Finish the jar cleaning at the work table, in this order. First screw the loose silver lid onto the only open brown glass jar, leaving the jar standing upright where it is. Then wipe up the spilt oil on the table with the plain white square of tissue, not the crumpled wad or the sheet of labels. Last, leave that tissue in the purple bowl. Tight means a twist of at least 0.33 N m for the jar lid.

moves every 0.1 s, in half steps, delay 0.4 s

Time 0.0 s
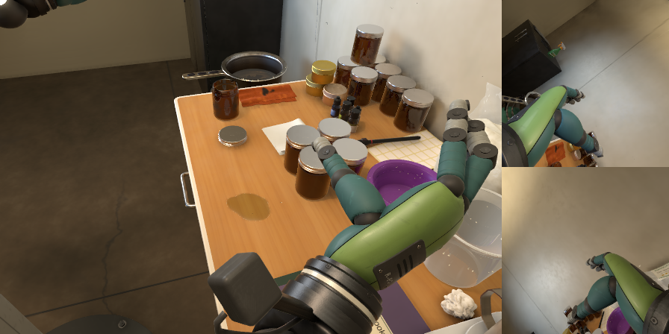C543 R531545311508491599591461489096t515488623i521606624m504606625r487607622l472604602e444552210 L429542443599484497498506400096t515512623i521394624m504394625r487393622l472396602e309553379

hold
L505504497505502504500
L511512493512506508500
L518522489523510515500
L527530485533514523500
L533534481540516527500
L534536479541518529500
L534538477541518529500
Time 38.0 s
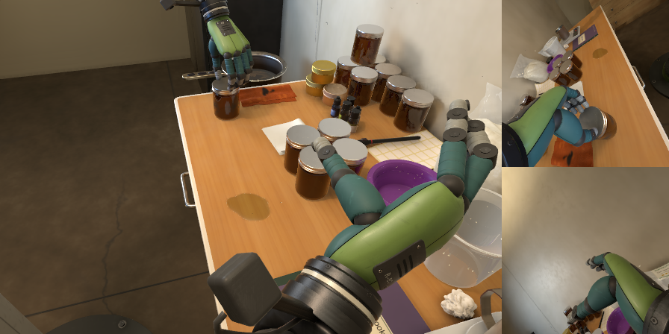C543 R531545310508491599591461489096t515488623i521606624m504606625r487607622l472604602e444552210 L484601434499600502443498582043t516483625i521423625m504425625r487422622l473426609e400532425

hold
hold
L501498498501500498500
L500496494501502496500
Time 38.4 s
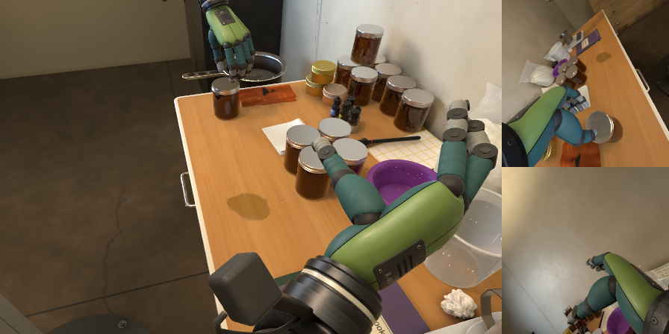C543 R531545311508491599591461489096t515488623i521606624m504606625r487607622l472604602e444552210 L485595432504600503445500583045t515483625i521423625m504423625r487422622l473421609e396532427

L499494489504504493500
L502492486505504491500
L501494490
L499498498501500498500
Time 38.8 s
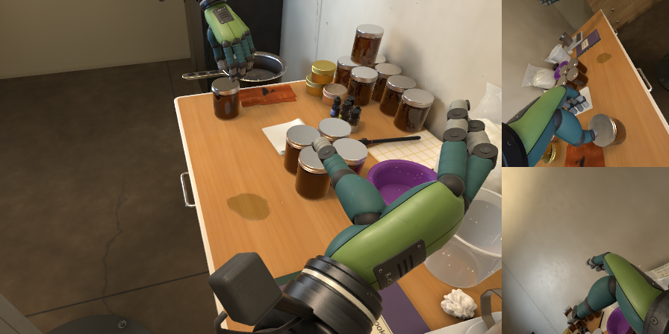C543 R531545311508491599591461489096t515488623i521606624m504606625r487607622l472604602e444552210 L486594431507600505446500584046t515484625i521423625m504423625r487422622l473421609e394533427

hold
L500500500
hold
Lt500503500i499496501m500504498r500501500
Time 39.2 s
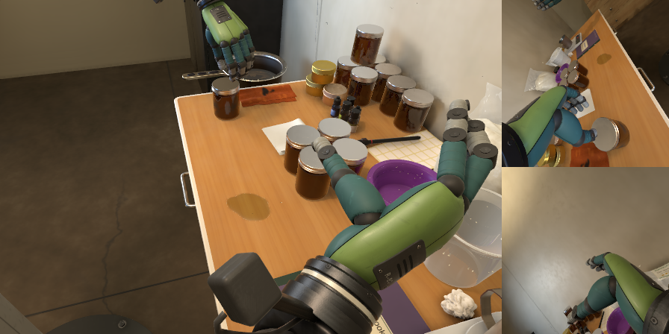C543 R531545310508491599591461489096t515488623i521606624m504606625r487607622l472604602e444552210 L486592429512599507448500585046t515484625i521423625m504423625r487422622l473421609e391534428

Lt500512501i498486502m501520487r500514494l501506500
Lt500521500i496479500m501528471r502533476l504527491
Lt500524498i495480498m502527458r502535456l507540470
Lt500518498i496485497m501514464r504521454l505531457
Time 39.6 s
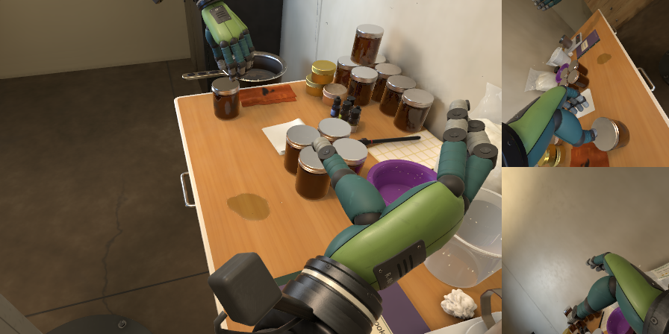C543 R531545311508491599591461489096t515488623i521606624m504606625r487607622l472604602e444552210 L486592429512599507448500585046t515484625i521423625m504423625r487422622l473421609e390534428

Lm501505483r502506473l504512462
Lm501502493l501501482
Lt500501500m500500496r500500498l501500496
Lr499499496l500499497
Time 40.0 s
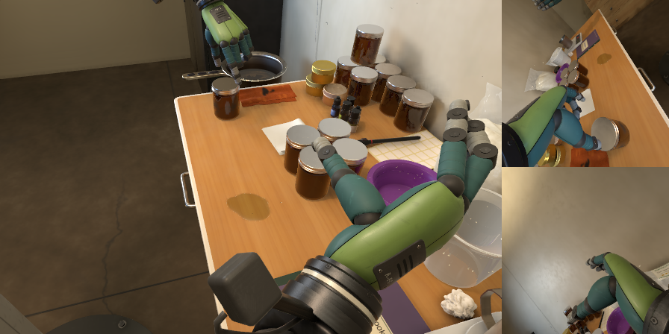C543 R531545311508491599591461489096t515488623i521606624m504606625r487607622l472604602e444552210 L486592429512599507448500585064t515506624i517400625m505455588r491459587l477457590e390534428

Lt500496501i500501500
L495500490504502495500t500487502i499506502
L489500476509502486500t500484501i499511501r500500499
L477500459514502475500t500486500i500516501
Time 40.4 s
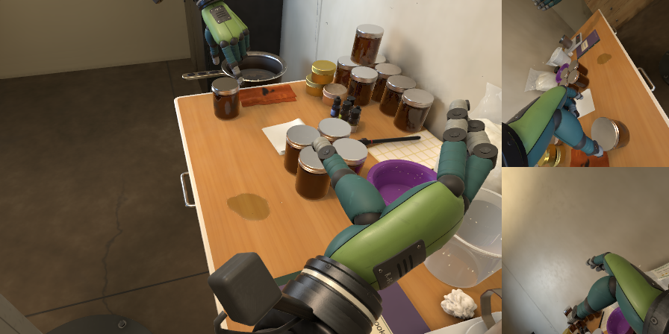C543 R531545311508491599591461489096t515488623i521606624m504606625r487607622l472604602e444552210 L486592429512599507448500585072t515512623i515394624m506457575r490460570l479462563e390534428

L469500444521504467500t500489500
L468504434522504461500t500488500i500511500
L477508432523504459500i500512500
L504522439520506462500i500506500
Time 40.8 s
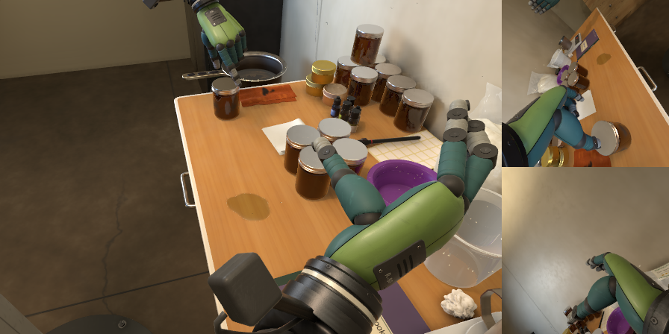C543 R531545310508491599591461489096t515488623i521606624m504606625r487607622l472604602e444552210 L485592426519597512448500586053t515498625i514404626m506456574r490460566l478460560e386535429

L539540449518506468500t500497500i500505500
L567554466514502475500t500496500i500505500
L577558482509502484500t500502500i500501500
L580556491505502489500t500497500i500504500
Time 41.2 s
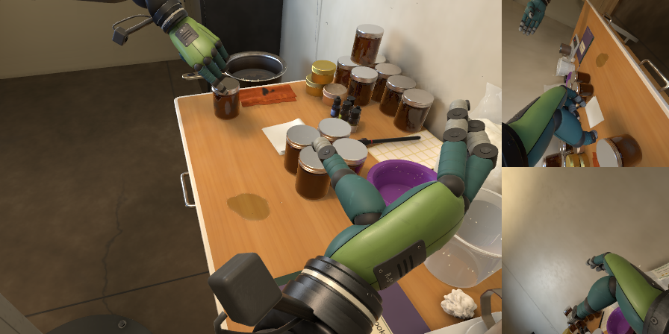C543 R531545310508491599591461489096t515488623i521606624m504606625r487607622l472604602e444552210 L480593412546585526451500587033t515486624i515419625m506456574r490460566l478460560e367540429

L584556492505500491500t500501500i500499500
L569544494504500495500
L549532496503500497500t500501500i500499500
L527520500
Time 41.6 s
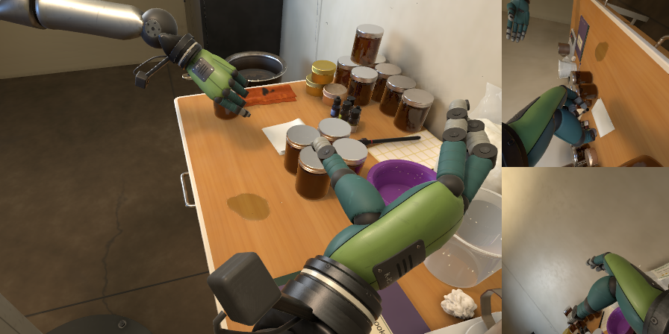C543 R531545311508491599591461489096t515488623i521606624m504606625r487607622l472604602e444552210 L495604406560573532453500588029t515484624i515423625m506456574r490460566l478460560e373549421

L511506499501500498500
L502500501
hold
hold
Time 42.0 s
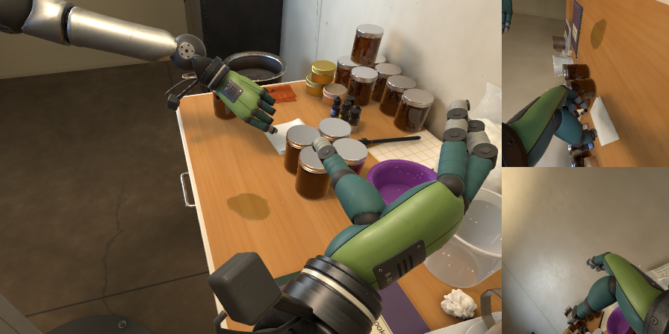C543 R531545311508491599591461489096t515488623i521606624m504606625r487607622l472604602e444552210 L509613405563570534453500588029t515484624i515423625m506457574r490460566l478460560e388552412

L507510504
L520526510
L527536515
L527540515
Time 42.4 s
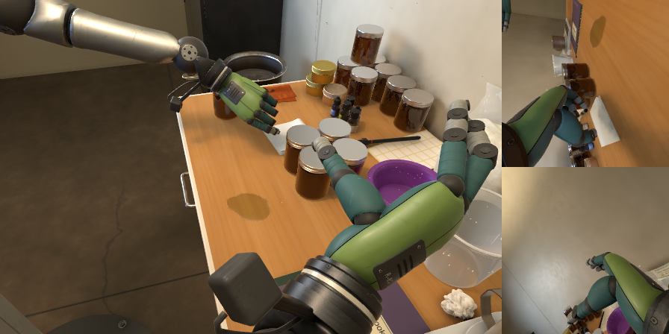C543 R531545311508491599591461489096t515488623i521606624m504606625r487607622l472604602e444552210 L509613405563569534453500588029t515484624i515423625m506457574r490460566l478460560e389552411

L520538510
L509532505
L499520502
hold
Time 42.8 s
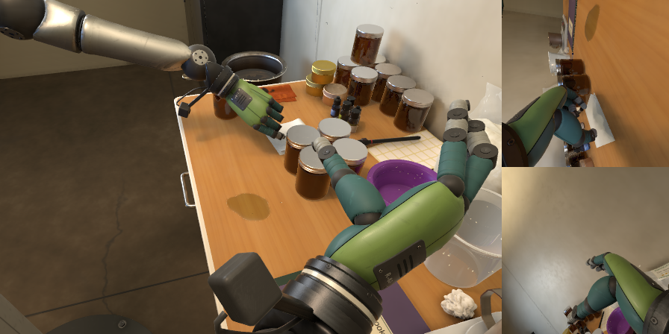C543 R531545311508491599591461489096t515488623i521606624m504606625r487607622l472604602e444552210 L514619407563569534453500588029t515484624i515423625m506457574r490460566l478460560e395553407

L498504499
hold
Lt501500500
hold
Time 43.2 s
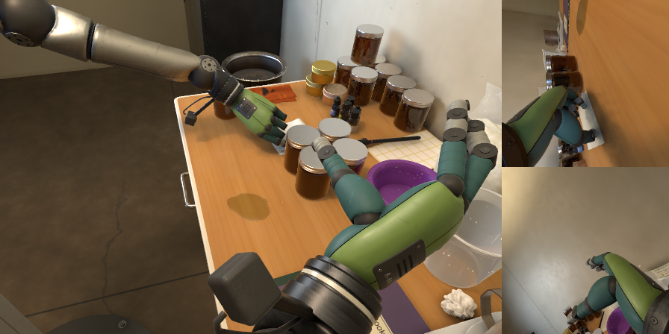C543 R531545311508491599591461489096t515488623i521606624m504606625r487607622l472604602e444552210 L516624408564569534453500588029t514484624i515423625m506457574r490460566l478460560e401553401

L500506500t502498500i501501500
Lt501491499i501508499
Lt503478496i503521496m500500497r500500497l501500498
Lt504466490i504533490
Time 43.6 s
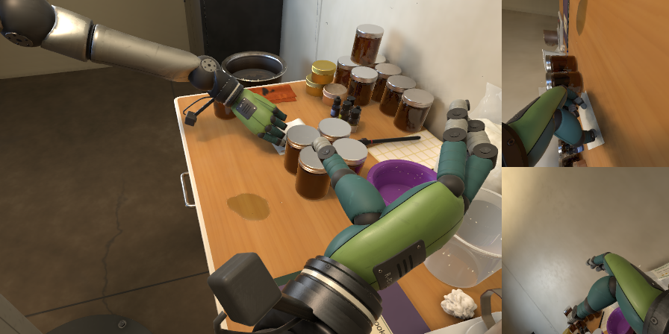C543 R531545310508491599591461489096t515488623i521606624m504606625r487607622l472604602e444552210 L516624408564569534453500588029t514484624i515423625m506457574r490460566l478460560e401553401

Lm500500497r500500497l501500497
L498506501t502486496i502514496m500500497r500500497
L498506499t501496500i501504500m500500497r500500497l501500498
Lt500500501i500500501m500500497r500500497l500500498
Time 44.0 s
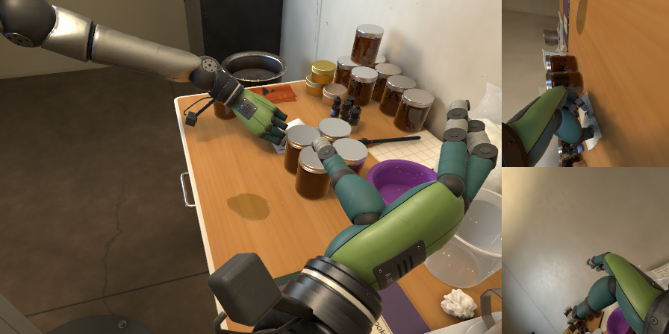C543 R531545310508491599591461489096t515488623i521606624m504606625r487607622l472604602e444552210 L516624408564569534453500588010t515471623i516434624m506457572r490460565l479460559e401553401

Lt500501501i500499501
Lt500502501i499497502
Lt500507502i499492503m500500502r500500502l500500502
Lt500512503i498487504m500500505l501501503
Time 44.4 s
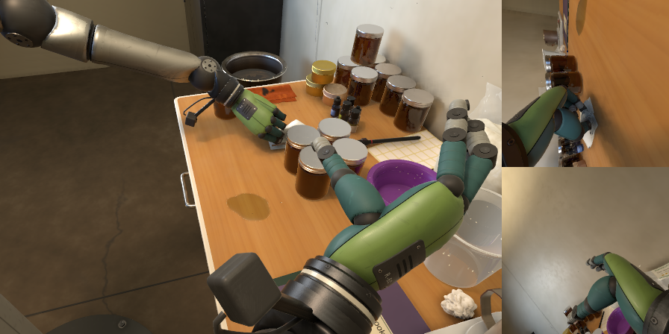C543 R531545310508491599591461489096t515488623i521606624m504606625r487607622l472604602e444552210 L516624408564569534453500588000t516461621i517446621m506457568r490460561l479460556e401553401

L498506501t500512503i498485504r500499505l501502503
L498506499t500510502i498484504m500499504l500501502
Lt501507501i499487502m500500502r500500502l500500502
Lt501505500i499489501m500500502r500500502
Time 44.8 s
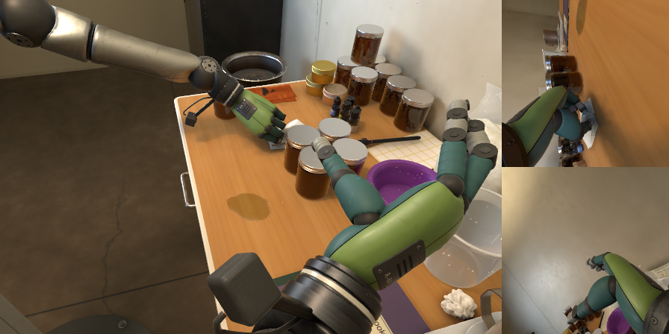C543 R531545310508491599591461489096t515488623i521606624m504606625r487607622l472604602e444552210 L516624408564569534453500588000t515465622i517445622m506457568r490460561l479460556e401553401

Lt502504500i500491501
Lt502503500r500500501
Lt502500501i500496501
Lt502498500i501502500
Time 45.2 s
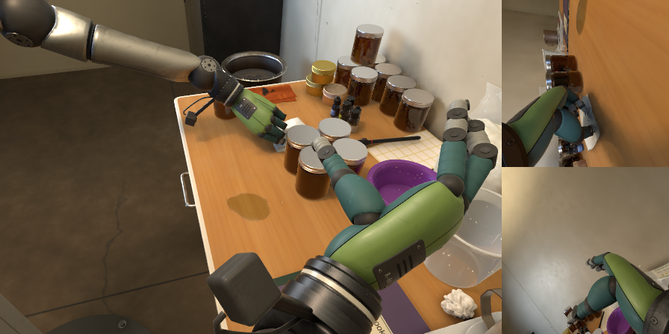C543 R531545310508491599591461489096t515488623i521606624m504606625r487607622l472604602e444552210 L516624408564569534453500588017t514476625i515432625m506456573r490460565l479462559e401553401

L498506499t503482496i503518495m500500498r500500498l500499499
Lt504467489i505533488m500500497r500500497l501500497
Lt505463484i507537483m500500497
Lt504474488i505524488m500500497r500500497l501499497
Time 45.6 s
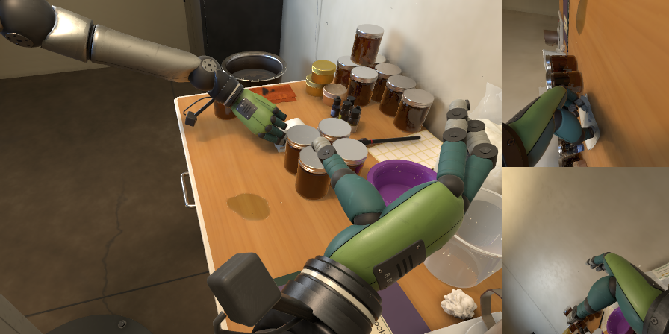C543 R531545310508491599591461489096t515488623i521606624m504606625r487607622l472604602e444552210 L516624408564569534453500588020t514477625i514428626m506456574r490460566l479461559e401553401

L498506499m500500497r500500497l501500497
Lt504475488i505523489m500500497r500500497
Li505524488m500500497r500500497l500500498
Lt504473486i505526487m500500497r500500497l500500498
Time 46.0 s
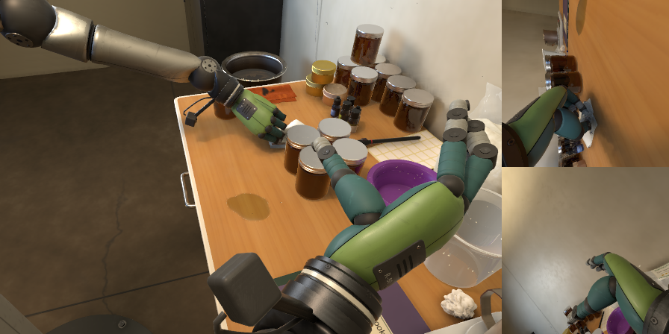C543 R531545310508491599591461489096t515488623i521606624m504606625r487607622l472604602e444552210 L516624408564569534453500588000t515460621i517446621m506456571r490460563l479461557e401553401

Lt504471486i505526486m500500497
Lt504470485i505527485m500500497r500499498l500499498
Li506528484m500500497
L499506502t505469484m500499498
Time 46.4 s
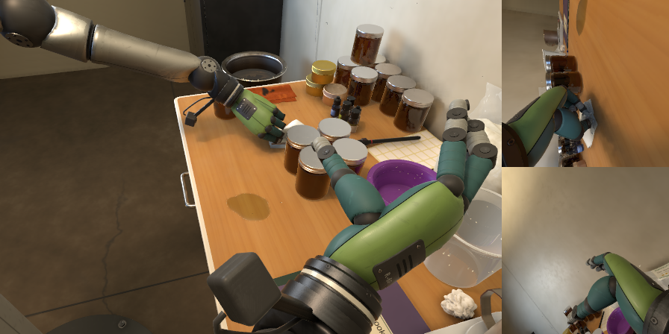C543 R531545310508491599591461489096t515488623i521606624m504606625r487607622l472604602e444552210 L516624408564569534453500588000t515461621i517446622m507456567r491460560l479461554e401553401

Lr499499499l500499499
Lt505468484m500499499
Li506529483r499499499
Lr500499499l500499500
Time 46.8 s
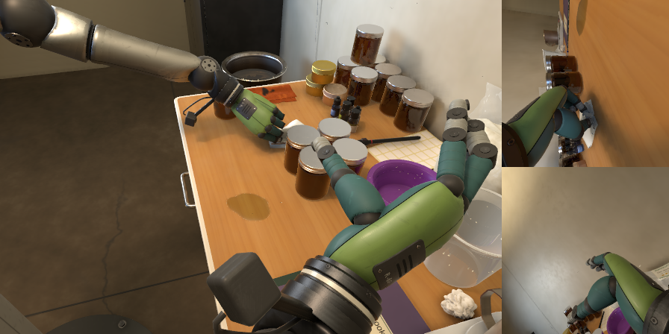C543 R531545310508491599591461489096t515488623i521606624m504606625r487607622l472604602e444552210 L516624408564569534453500588000t515461622i517446623m507456564r491459558l479460552e401553401

Lt505468483
Lr500499499
Li506530483
hold
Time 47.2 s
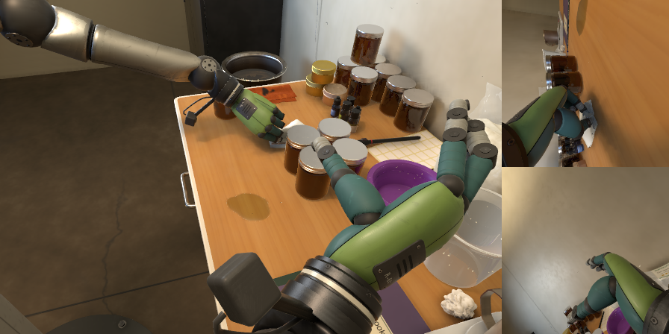C543 R531545310508491599591461489096t515488623i521606624m504606625r487607622l472604602e444552210 L516624408564569534453500588000t515461622i517446623m507455563r490458557l478459551e401553401

Lt505467483
Li507530482
Lt505466482i507531482
hold
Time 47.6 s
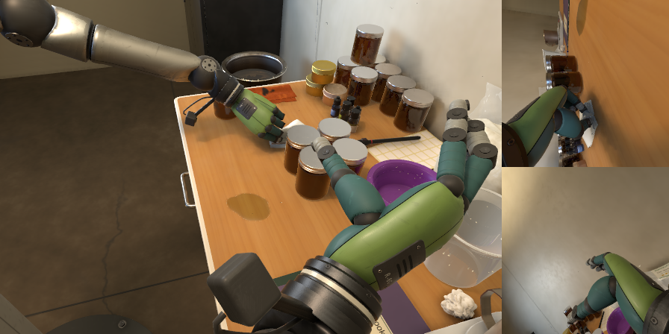C543 R531545310508491599591461489096t515488623i521606624m504606625r487607622l472604602e444552210 L516624408564569534453500588000t515461623i517446623m507455562r490457556l478458551e401553401

hold
Li507531481
hold
hold
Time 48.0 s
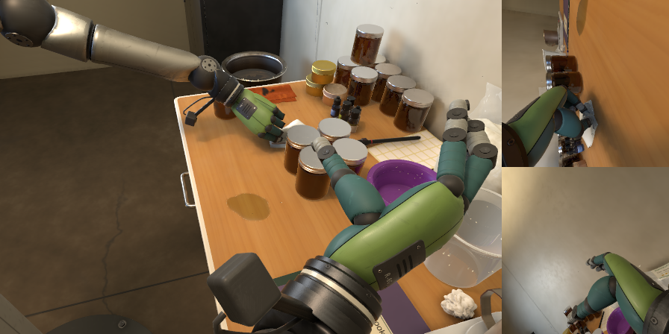C543 R531545310508491599591461489096t515488623i521606624m504606625r487607622l472604602e444552210 L516624408564569534453500588000t515461623i517447624m507455562r490457556l478458551e401553401

hold
hold
hold
hold
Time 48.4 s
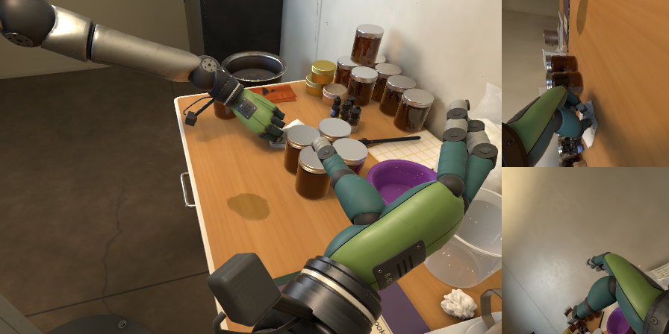C543 R531545310508491599591461489096t515488623i521606624m504606625r487607622l472604602e444552210 L516624408564569534453500588000t515461623i517447624m507455562r490457556l478458551e401553401

hold
hold
hold
hold
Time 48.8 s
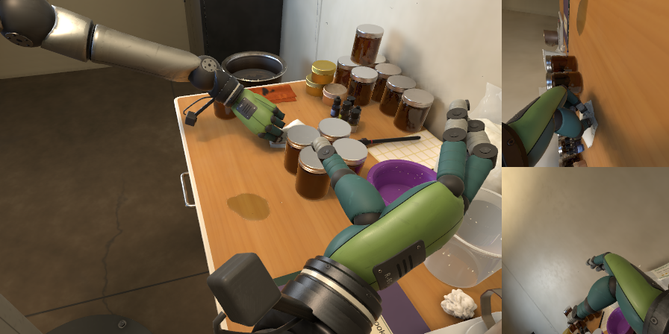C543 R531545310508491599591461489096t515488623i521606624m504606625r487607622l472604602e444552210 L516624408564569534453500588000t515461623i517447624m507455562r490457556l478458551e401553401

hold
hold
hold
hold
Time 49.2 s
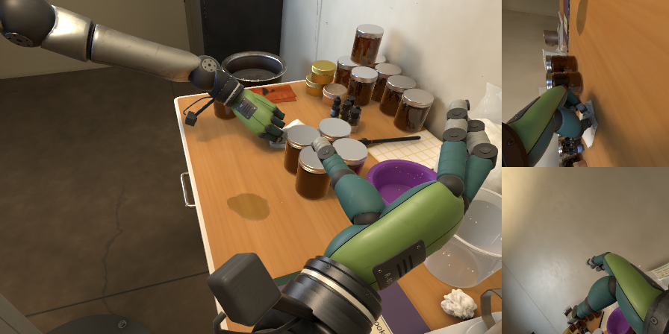C543 R531545310508491599591461489096t515488623i521606624m504606625r487607622l472604602e444552210 L516624408564569534453500588000t515461623i517447624m507455562r490457556l478458551e401553401

hold
hold
hold
hold
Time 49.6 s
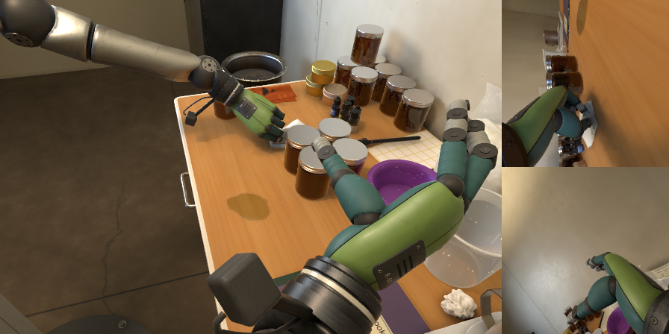C543 R531545310508491599591461489096t515488623i521606624m504606625r487607622l472604602e444552210 L516624408564569534453500588000t515461623i517447624m507455562r490457556l478458551e401553401

hold
hold
hold
hold
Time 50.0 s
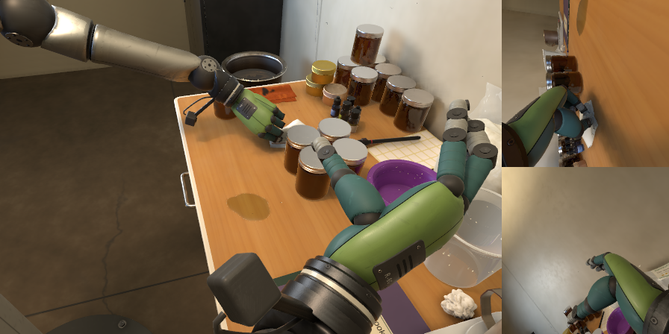C543 R531545310508491599591461489096t515488623i521606624m504606625r487607622l472604602e444552210 L516624408564569534453500588000t515461623i517447624m507455562r490457556l478458551e401553401

hold
hold
hold
hold
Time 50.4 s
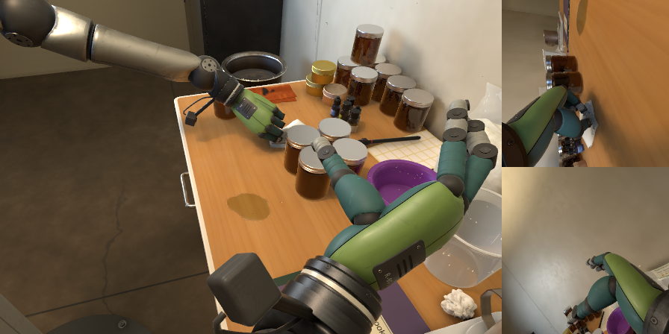C543 R531545310508491599591461489096t515488623i521606624m504606625r487607622l472604602e444552210 L516624408564569534453500588000t515461623i517447624m507455562r490457556l478458551e401553401

hold
hold
hold
hold
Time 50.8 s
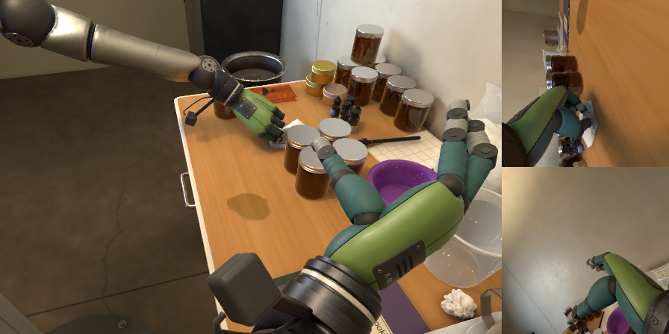C543 R531545310508491599591461489096t515488623i521606624m504606625r487607622l472604602e444552210 L516624408564569534453500588000t515461623i517447624m507455562r490457556l478458551e401553401

hold
hold
L490480499
L475460494
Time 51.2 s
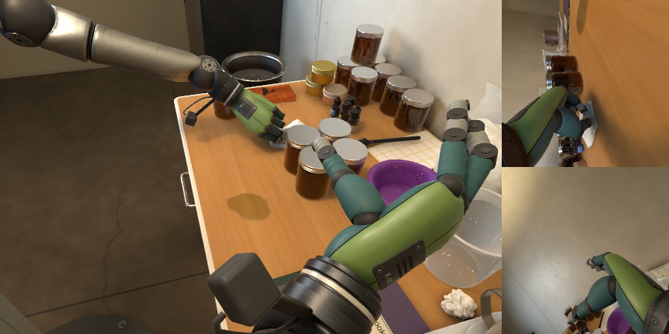C543 R531545310508491599591461489096t515488623i521606624m504606625r487607622l472604602e444552210 L516624408564569534453500588000t515461623i517447624m507455562r490457556l478458551e401553401

L451456483t504468484i506529484
L430466468t504473488i505524488
L416480460t504470485i506527485
L413492457t505466483i507531482
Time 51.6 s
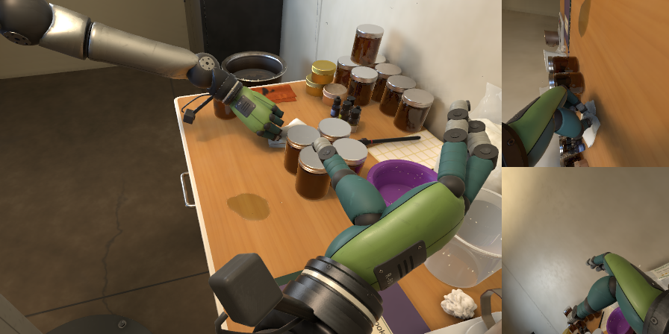C543 R531545310508491599591461489096t515488623i521606624m504606625r487607622l472604602e444552210 L514621408564569534453500588000t515461623i517447624m507455562r490457556l478458551e399553403

L421500444t505465481i507533480
L433502431500502500500
L461504417t505464481
L489508407t504470486i505527486
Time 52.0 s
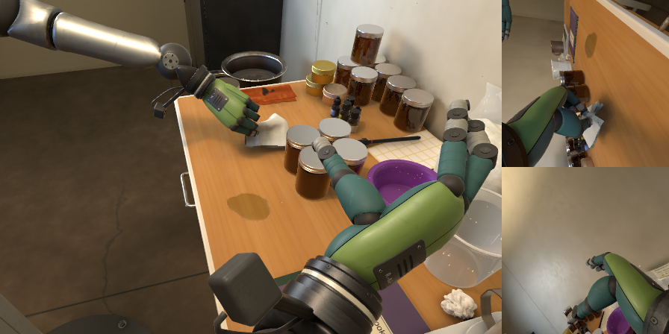C543 R531545310508491599591461489096t515488623i521606624m504606625r487607622l472604602e444552210 L498615401563569534453500588000t515461623i517447624m507455562r490457556l478458551e381554413

L506510399t503475489i504522489r500499499
L515510402t502483494i503516494m500500499l500500499e511544411
L518510401
L515510404
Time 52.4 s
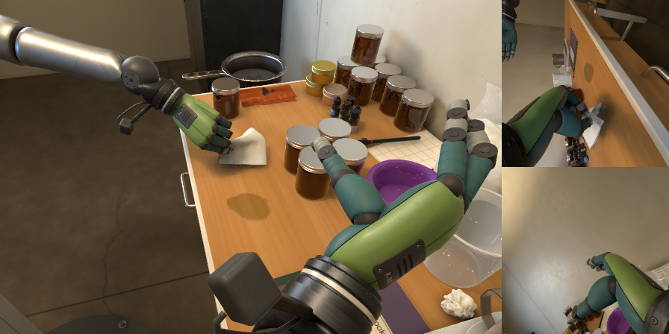C543 R531545311508491599591461489096t515488623i521606624m504606625r487607622l472604602e444552210 L487615385564569534453500588000t515461624i517447624m507455562r490457556l478458551e367559408

L510514421t501482493m500500501l500500501
L501522442r500500501
L495528461
L493528475l501500500
